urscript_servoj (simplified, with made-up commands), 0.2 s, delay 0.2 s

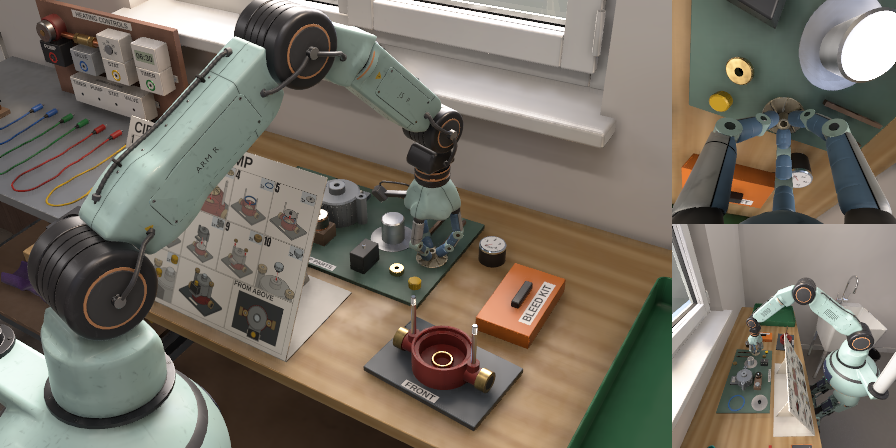R joints 14 47 83 3 43 -11, 546 -142 35, 0 0 -100, 100 -9 0, 13, tips 0 -15 146, 12 7 146, -12 6 146. Torso joints 280. Base. Camera -443 -704 936, 63 50 -59, 57 -82 -7
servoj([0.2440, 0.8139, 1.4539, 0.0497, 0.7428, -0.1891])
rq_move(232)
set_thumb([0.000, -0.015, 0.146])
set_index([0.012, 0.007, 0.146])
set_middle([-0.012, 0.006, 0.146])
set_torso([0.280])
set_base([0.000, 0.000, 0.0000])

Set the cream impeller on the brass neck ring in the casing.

servoj([0.2467, 0.7808, 1.4625, 0.0483, 0.7687, -0.1900])
rq_move(255)
set_thumb([0.000, -0.006, 0.142])
set_index([0.001, 0.001, 0.140])
set_middle([0.000, 0.000, 0.140])
set_base([0.000, 0.000, -0.0002])
